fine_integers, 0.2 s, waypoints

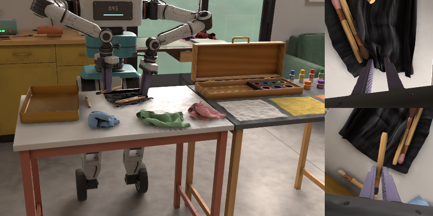R 380 -69 70, 0 1 -100, 85 52 0, 14. L 317 125 18, 0 -17 -98, -98 -18 3, 26. Base. Camera 2111 -300 618, -90 27 -35, 27 96 3
37998,-6948,6976,-15323,-27398,-100,1398,31748,12532,1781,23117,-19177,1685,2624,0,0,0

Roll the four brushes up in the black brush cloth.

38146,-8654,7376,-13248,-28451,40,1043,31747,12530,1881,23124,-19202,1674,2614,0,3,2
